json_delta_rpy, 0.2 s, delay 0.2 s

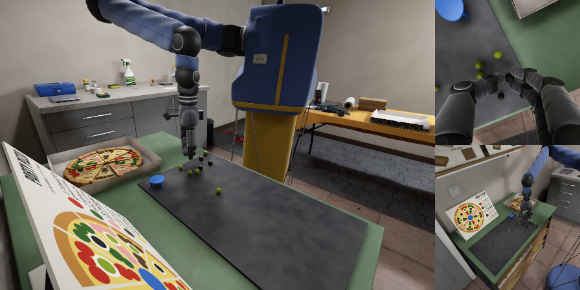R 603 -196 66, 1 0 -100, -81 -58 -1, 8, tips 0 -16 176, 15 16 177, -15 15 178. Base. Camera 1193 135 394, -85 -32 -41, -36 93 2

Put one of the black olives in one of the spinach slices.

{"arm": {"position": {"x": 20.1, "y": -48.0, "z": 3.3}, "rotation": {"roll": 0.0, "pitch": 0.0, "yaw": -1.6}, "grip": 0.04}}
